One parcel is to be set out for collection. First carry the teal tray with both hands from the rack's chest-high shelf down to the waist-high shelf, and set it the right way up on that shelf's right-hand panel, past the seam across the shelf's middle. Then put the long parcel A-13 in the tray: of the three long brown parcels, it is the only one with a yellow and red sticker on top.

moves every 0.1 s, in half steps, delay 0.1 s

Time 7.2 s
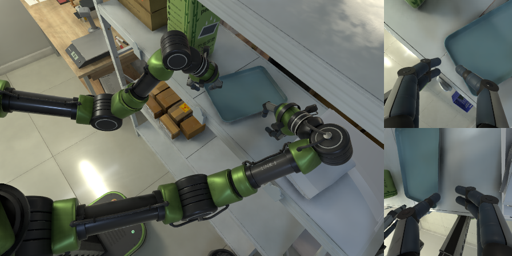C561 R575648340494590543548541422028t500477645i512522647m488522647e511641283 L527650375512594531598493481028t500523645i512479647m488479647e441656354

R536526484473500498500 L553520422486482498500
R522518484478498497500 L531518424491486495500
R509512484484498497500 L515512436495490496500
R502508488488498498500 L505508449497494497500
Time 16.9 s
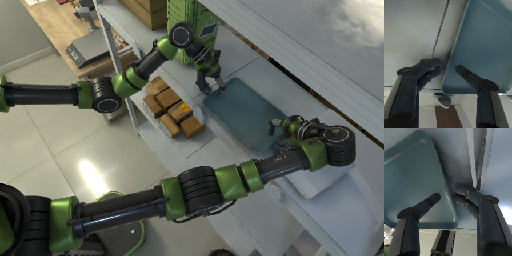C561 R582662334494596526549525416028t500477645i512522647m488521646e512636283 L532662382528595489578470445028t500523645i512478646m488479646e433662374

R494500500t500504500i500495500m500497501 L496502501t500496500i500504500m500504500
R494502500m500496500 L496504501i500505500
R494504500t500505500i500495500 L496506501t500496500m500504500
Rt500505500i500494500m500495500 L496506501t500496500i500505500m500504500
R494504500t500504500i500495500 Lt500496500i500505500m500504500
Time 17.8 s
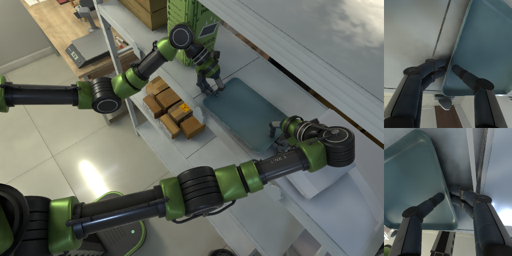C561 R582663334494596526549525416008t500486645i512511647m488512646e512636283 L532663382528595489578471445009t500514645i512488647m488488646e433663374

Rt500505500i500494500m500504501 Lt500496500i500505500m500503501
Rt500505500 Lt500496500i500505500m500498500
Rt500505500i500498499 Lt500496500i500505500
Rt500505498i500494497m500498500 Lt500495498i500504498m500504499
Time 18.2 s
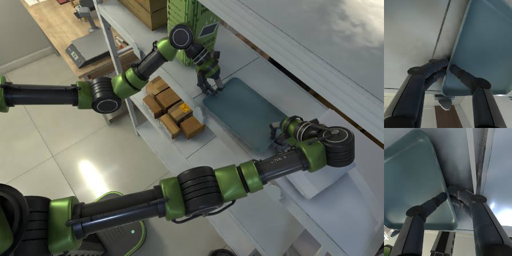C561 R582663334494596526549525416001t500491645i512507648m488512645e512636283 L531663382528595489578471445002t500511645i512493647m488490646e433663374

Rt500516491i500485492m500488496 Lt500484492i500512494m500514495
R496498501t500525483i500476487m500480491 L498498501t500475484i500520488m500523490
R500490500502502499500t500528481i500474485m500478489 L502490501t500473482i500522487m500524488
R503478497504502499500 L506478500502498499500t500473482m500524488
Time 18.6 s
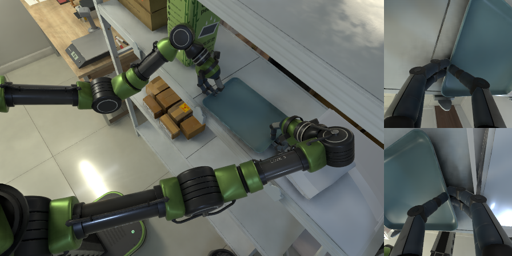C561 R582664334494596526549525416000t500493644i512505646m488510645e512636283 L532664382528595489578471445000t500508644i512496646m488491646e433663374

R506464494506504500500 L511464499505498497500
R497452482508508502500i500475486 L508452494505502497500
R483444468510514503500t500526483 L502444488503508497500
R462444453511520505500 L490444484501514498500
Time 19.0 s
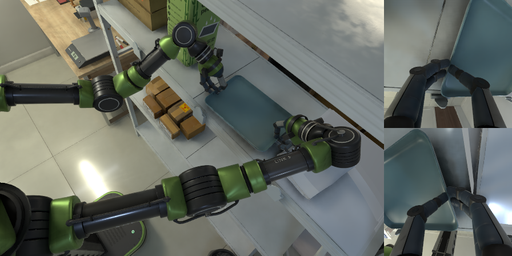C561 R584660334494596529547528416000t500494644i512505646m488510645e513632282 L534660382529595491578471444000t500507644i512496645m488491646e435659373

R438450444512526508500 L476450482499520498500
R412460438514528510500 L460460481497522497500
R389472437514528510500 L441472482497524497500
R374484441512526510500 L424484483497522497500
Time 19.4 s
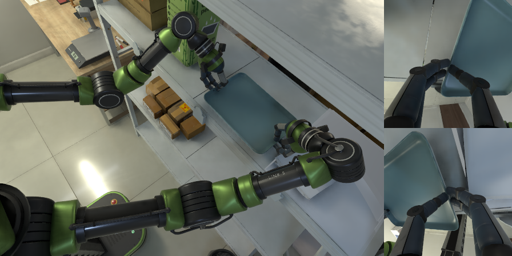C561 R575651325496593536534535413000t500493644i512504646m488510645e510654275 L531651379529595487571470436000t500508644i512496645m488491646e436656375

R364494444510522509500 L412494482497522497500
R359500447510520507500t500527482i500477487 L404500477496520499500t500474483m500525487
R359504447508518507500 L399504474494518498500
R362506446508516507500 L399504469494516498500
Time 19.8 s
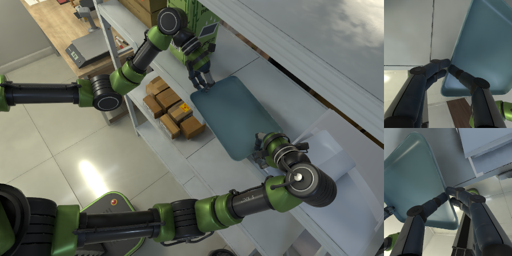C561 R558650317497591541522540411000t500493644i512504646m488510645e504669270 L520650376529594483563468429000t500508644i512496645m488491646e433662375

R366506445508514507500 L398506465496514499500
R373504445507512504500 L401504462496514501500
R379500444507510504500 L405502461496512501500
R387498447505508504500 L410500460496510501500
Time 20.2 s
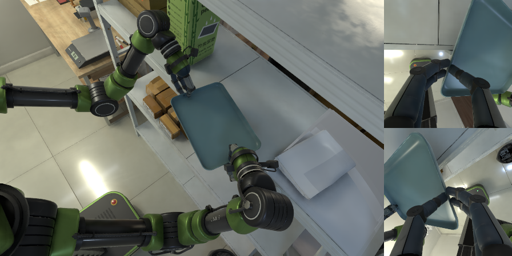C561 R537651308499589545514545412000t500493644i512504646m488510645e495683264 L505651370528594479556466424000t500508644i512496645m488491646e428671375

R394498449505508504500 L416498460496510499500
R404498452505508504500 L424498462496508499500
R413500455 L431500465496508499500i500520489
R422500460503506503500 L439502467498506499500
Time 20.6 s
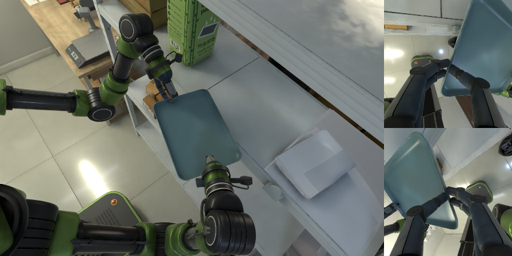C561 R521651300501588547510547412000t500492644i512504646m488510645e489690258 L492651364527593476551465422000t500508644i512497645m488491646e424678374

R432504463503506503500 L446506471498506499500
R440508469 L453508475498506499500
R447510474502504501500 L458512479498506501500
R456510478502504501500 L465512483
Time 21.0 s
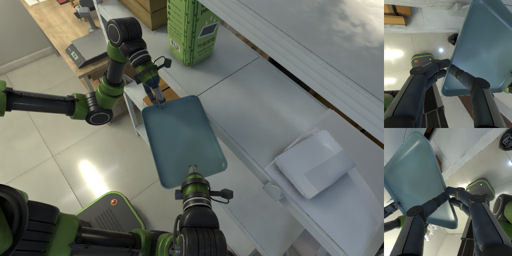C561 R509652293502587549506549413000t500492644i512504646m488510645e483694252 L483652358527593474548464420000t500508644i512497645m488491646e421683372

R463510483 L472512487498504501500
R474508488 L480510490498502499500
R483506493502502501500
L492502498
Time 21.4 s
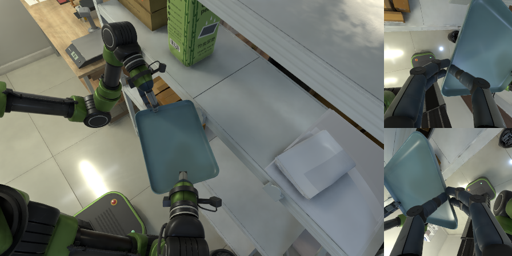C561 R504654290502587549505549413000t500492644i512504646m488510645e480697250 L479654356526593473546464419000t500508644i512497645m488491646e419685371

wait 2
Ri500478488 L496498501498498499500
hold
R494496500
R492494500
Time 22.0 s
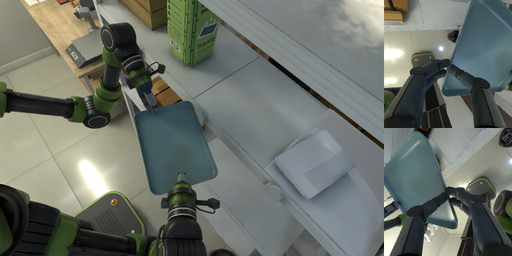C561 R504654290502587549504549413000t500492644i512504646m488510645e480697250 L479654356526593473546463419000t500508644i512497645m488491646e419685371

hold
R492496500502502501500
hold
Li500519489m500526486
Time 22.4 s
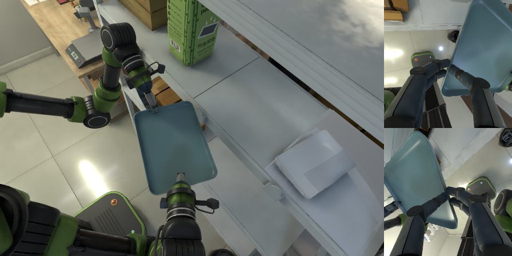C561 R503654290502587549504549413000t500492644i512504646m488510645e480697250 L479654356526593473546463419000t500508644i512497645m488491646e419685371

R496498501502500501500
hold
R496500501 L496500501
R496506501e499508502 L496506501e500506500
R496512501e499514502 L496514501e500514500
R496522501e501524502 L496522501e500524500
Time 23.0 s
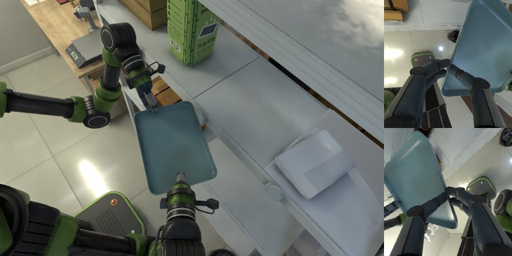C561 R503655290502587550504549413000t500492644i512504646m488510645e480698250 L479655356526593473546463419000t500508644i512497645m488491646e419686371

R496530501e501532502 L496530499e500532500
R496538501e501540502 L496538499e500540500
R496546501e499548502 L496548499e500548500
R496554501e497556503 L496556501e498556499
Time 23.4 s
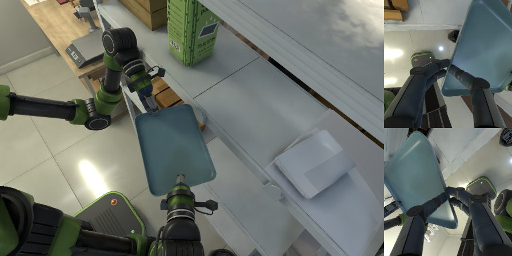C561 R503659290502587549504549413000t500492644i512504646m488510645e480702250 L479659356526593473546463419000t500508644i512497645m488491646e419690371

R496562501e493562504 L496564501e496562499
R496566501e489566503 L496566501e494566498
R496566501e491566503 L496564501e494564498
R496560501e495562503 L496560499e498560499
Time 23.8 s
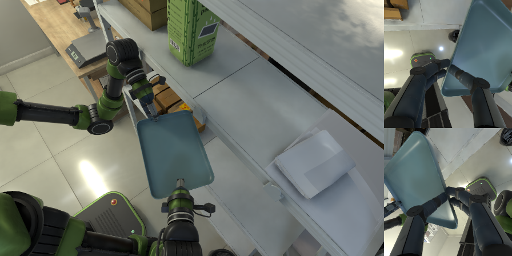C561 R503669290502587549504549413000t500492644i512504646m488510645e479711250 L479669356526593473546463419000t500508644i512497645m488491646e418700371

R496558501e498560501 L496558499e498560499
R496556501i500479489m500478489e499558502 L496556499e500558500
R496556501e499558502 L496556499e500558500
R496556501e499558502 L496558501e500558500
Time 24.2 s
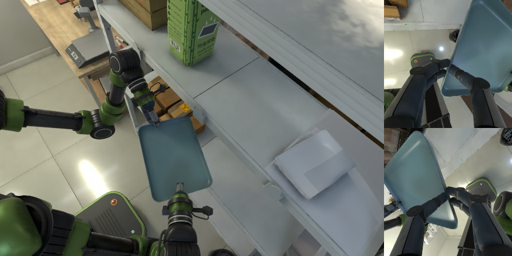C561 R503680290502587549504549413000t500492644i512504646m488510645e478724250 L479680356526593473546463419000t500508644i512497645m488491646e418712371

R496554501e501556502 L496556501e502556501
R496554501e501558502 L496556501e500558500
R496556501e499558502 L498558499e500558500
R496556501e499558502 L498556499i500518490m500526485e500558500
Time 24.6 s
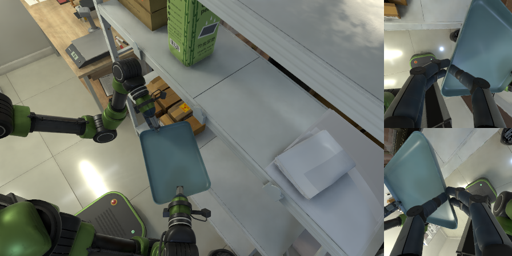C561 R503688290502587549504549413000t500492644i512504646m488510645e478730250 L479688356526593473546463419000t500508644i512497645m488491646e418719371

R496554501e501558502 L498554499e502556501
R496556501e499558502 L496556499e500558500
R496556501e499558502 L496556501e500558500
R496558501e498560501 L496558501e498560499
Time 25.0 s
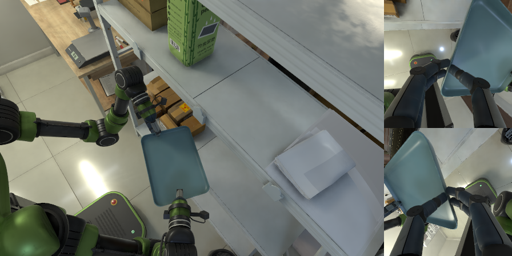C561 R503698290502587549504549413000t500492644i512504646m488510645e478742250 L479699356526593473546463419000t500508644i512497645m488491645e418730371

R496556501e499558502 L496556501e500558500
R496554501e501558502 L496556499e500558500
R496556501e499558502 L496556499e500558500
R496556501e499558502 L496556499e500558500
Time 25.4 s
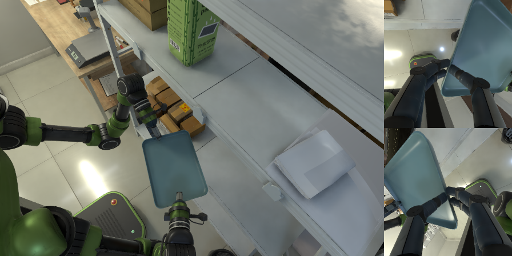C561 R503706290502587549504549413000t500492644i512504646m488510645e478749250 L479707356526593473546463419000t500508644i512497645m488492645e418737371

R496558501e498560501 L496558499e500558500
R496558501e498560501 L496558499e498560499
R496556501e499558502 L498556499e500558500
R496556501e499558502 L498556501e500558500
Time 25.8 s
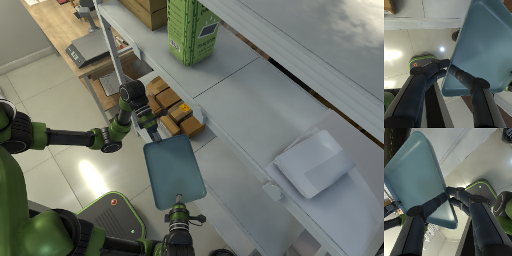C561 R503716290502587549504549413000t500492644i512504646m488510645e478759250 L479716356526593473546463419000t500508644i512497645m488491645e418747371

R496556501e499558502 L498558501e500558500
R496556501e499558502 L496558499e500560500
R496556501e499558502 L496556499e500558500
R496554501e501558502 L496554499e500558500
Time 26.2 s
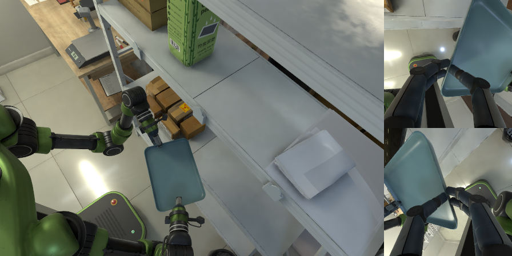C561 R503725290502587549504549413000t500492644i512504646m488510645e478768250 L479726356526593473546463419000t500508644i512497645m488491645e418756371

R496556501e499558502 L498556499e500558500
R498556501e499558502 L498556499e500558500
R498556501e499558502 L498556499e500558500
R498556501e499558502 L496556499e500558500
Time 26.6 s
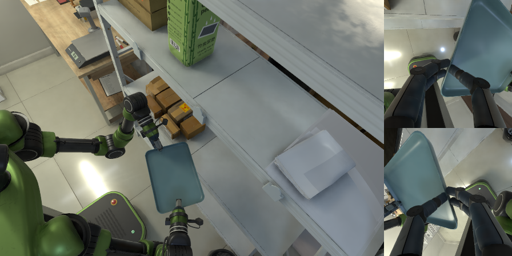C561 R503736290502587549504549413000t500492644i512504646m488510645e479779250 L479736356526593473546463419000t500508644i512497645m488491645e418767371

R496556501e499560502 L496558499e498560499
R496558501e498560501 L496558499e498560499
R496556501e499558502 L496556499e500558500
R496552501e504556501 L498552501e501554502
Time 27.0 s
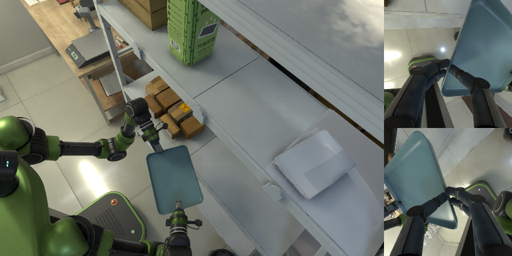C561 R503745290502587549504549413000t500492644i512504646m488510645e478789250 L479745356526593473546463419000t500508644i512497645m488491645e418777371

R496544501e511550499 L498544501e507550504
R498534501e510540501 L498536499e505542504
R498526501e506530502 L496526499e504532501
R498516501e499520502 L496518499
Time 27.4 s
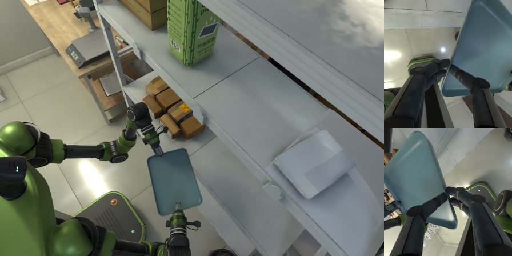C561 R503752290502587549504549413000t500492644i512504646m488510645e480795250 L479752356526593473546463419000t500508644i512497645m488491645e419783371

R496510501
hold
hold
hold
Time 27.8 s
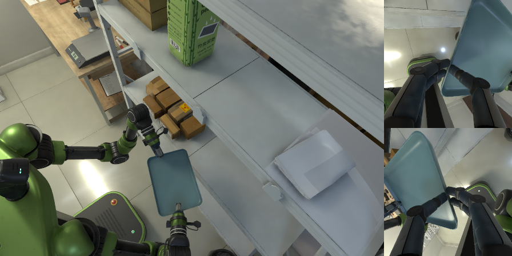C561 R503754290502587550504549413000t500492644i512504646m488510645e480797250 L479754356526593473546463419000t500508644i512497645m488491645e419785371

hold
R499500502 L499502502
R512510510 L510512509
R527524521500498500500 L524526518500496500500
R550542534498498499500 L543542530500494500500
